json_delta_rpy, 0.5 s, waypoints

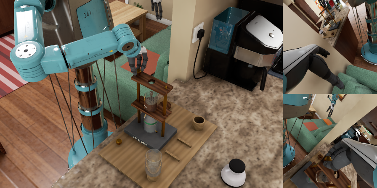R 404 -169 332, 0 0 -100, 8 100 0, 16, tips 15 32 124, 21 62 125, 4 63 125. L 200 510 244, 0 0 -100, -64 77 0, 96, tips 15 12 123, 21 -106 124, 4 -106 125. Base. Camera 772 -912 938, -32 68 -66, 91 42 -1

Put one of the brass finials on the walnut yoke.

{"right": {"position": {"x": -0.8, "y": 1.4, "z": -1.2}, "rotation": {"roll": -0.3, "pitch": -0.2, "yaw": -32.5}, "grip": 0.01, "thumb": {"thumb_x": 1.0, "thumb_y": 11.5, "thumb_z": -3.0}, "index": {"index_x": 0.0, "index_y": -8.0, "index_z": -2.5}, "middle": {"middle_x": 0.4, "middle_y": -5.8, "middle_z": -2.1}}, "left": {"position": {"x": 0.1, "y": -0.2, "z": 0.1}}, "base": {"forward": 0.0, "left": -0.1, "turn_left": 0.0}}
